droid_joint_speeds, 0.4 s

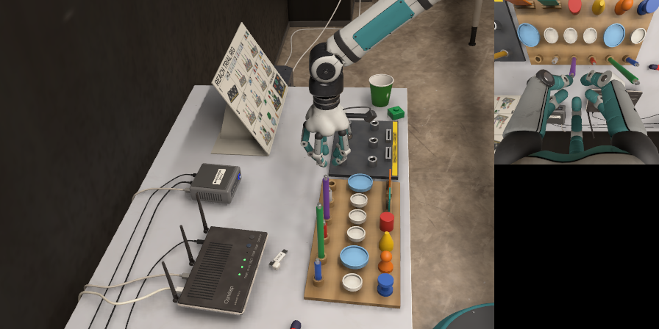R joints -7 25 103 0 52 -30, 585 60 244, 0 0 -100, 81 59 0, 31, tips 0 -24 146, 23 -7 147, 14 19 147, -14 19 147, -23 -7 147. Torso joints 822. Base. Camera 464 1168 1087, 22 -76 -61, -97 -20 -10

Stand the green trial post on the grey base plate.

[-0.39, 0.11, -0.21, 0.00, 0.11, 0.39, 0.80, 0.000, 0.000, 0.000, 0.000, 0.000, 0.000, 0.000, 0.000, 0.000, 0.000, 0.000, 0.000, 0.000, 0.000, 0.000, 0.000, 0.000, 0.000, 0.000]
